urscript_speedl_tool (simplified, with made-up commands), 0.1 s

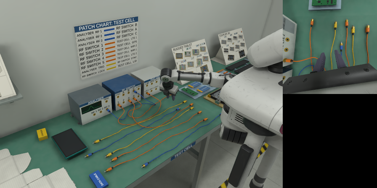R 208 775 1222, 24 91 35, 81 0 -58, 31. Base. Camera 1666, 1 52 85, 100 -2 0

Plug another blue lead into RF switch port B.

speedl(in_tool([-0.013, 0.080, 0.042, -0.29, 0.01, 0.61]), a=5)
rq_move(183)
set_base([0.000, 0.000, 0.00])
